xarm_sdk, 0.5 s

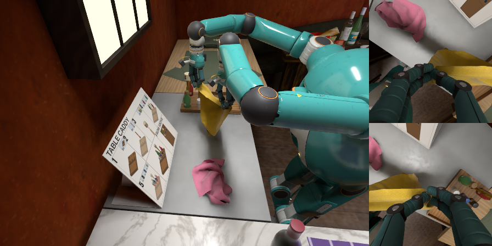R 548 -179 248, -1 1 -100, 57 -82 -1, 0, tips 0 -10 144, 12 1 146, -12 3 146. L 426 -10 250, -1 0 -100, 59 -81 -1, 0, tips 0 7 145, 12 -2 145, -12 -3 146. Base. Camera 485 719 711, 11 -78 -61, -99 -11 -4
right.set_servo_cartesian([548.0, -178.9, 248.3, -179.3, 0.0, 35.0])
right.set_gripper_position(0)
right.move_thumb(0.0, -10.3, 144.5)
right.move_index(11.5, 1.3, 146.2)
right.move_middle(-11.5, 2.7, 145.9)
left.set_servo_cartesian([426.0, -10.1, 249.5, -179.6, 0.8, 36.1])
left.set_gripper_position(0)
left.move_thumb(0.0, 7.2, 144.7)
left.move_index(11.5, -2.3, 145.4)
left.move_middle(-11.5, -3.4, 146.1)
base.move(0.0, 0.0, 0.0)

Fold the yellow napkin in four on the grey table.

right.set_servo_cartesian([524.9, -208.9, 292.0, -179.4, 0.3, 13.5])
right.move_thumb(0.0, 3.7, 138.0)
right.move_index(11.5, -9.7, 140.4)
right.move_middle(-11.5, -7.1, 141.1)
left.set_servo_cartesian([475.9, -6.9, 292.3, -180.0, 0.8, 13.9])
left.move_thumb(0.0, -6.9, 137.6)
left.move_index(11.5, 6.9, 140.7)
left.move_middle(-11.5, 7.3, 140.8)
base.move(0.1, 0.0, 0.0)
